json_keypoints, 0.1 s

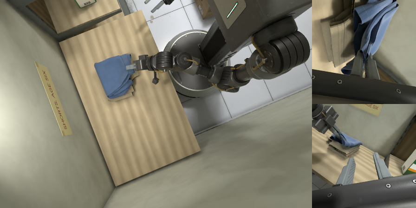R 290 -219 158, 93 36 -3, 31 -76 57, 40. L 500 2 106, 74 -33 -59, 62 -1 79, 7. Base. Camera 485 290 1226, -3 -6 -100, -92 40 0
{"right": {"points": [177.6, -261.9, 162.0, 280.1, -196.0, 140.7, 299.1, -242.0, 174.9]}, "left": {"points": [410.5, 41.5, 176.4, 507.8, 2.2, 116.6, 491.3, 2.5, 95.5]}, "base": [0.0, 0.0, 0.000]}

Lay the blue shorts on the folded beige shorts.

{"right": {"points": [177.5, -261.9, 162.0, 280.0, -195.9, 140.8, 298.9, -242.0, 175.0]}, "left": {"points": [404.0, 42.3, 164.0, 504.0, 3.0, 108.8, 487.8, 3.4, 86.2]}, "base": [-0.2, 0.0, 0.000]}
